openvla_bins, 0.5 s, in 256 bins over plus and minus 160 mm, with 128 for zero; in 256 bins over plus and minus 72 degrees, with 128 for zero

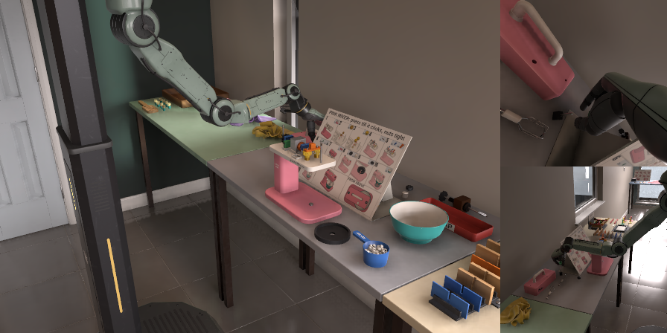R 301 -86 1864, 18 98 7, 91 -20 38, 8, tips 19 37 149, 21 76 150, 8 52 89, -13 48 79. Base. Camera 1549, -3 -92 -39

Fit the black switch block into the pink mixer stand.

123 140 139 128 128 129 18 128 128 128 128 128 128 128 128 128 128 128 128 128 128 128
